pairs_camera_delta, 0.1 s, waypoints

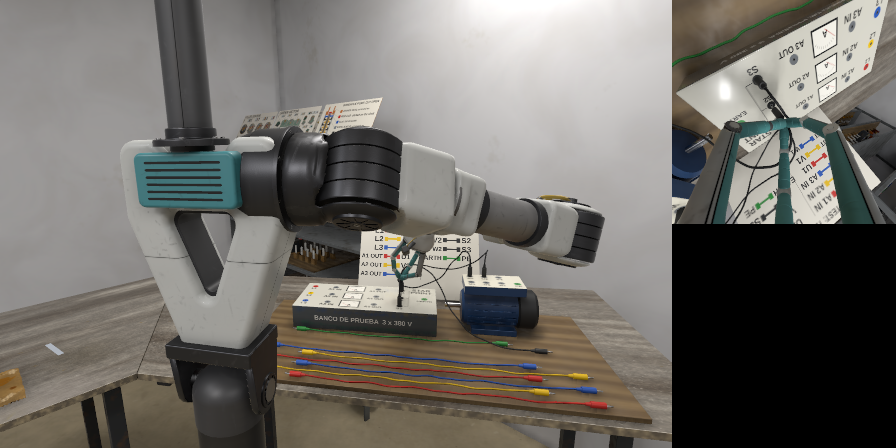R 198 157 1185, -18 73 66, -35 -67 65, 0, tips 0 -1 198, 3 4 201, -5 3 201. Base. Camera 1461, -3 -98 -21

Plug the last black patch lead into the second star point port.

position x=+0 y=+10 z=+8 rotation rx=+0.2 ry=+0.1 rz=-0.1 grip=+60 thumb thumb_x=+0 thumb_y=+29 thumb_z=-14 index index_x=-40 index_y=-26 index_z=-26 middle middle_x=+40 middle_y=-23 middle_z=-25 | base forward=+0 left=-1 turn_left=+0.0
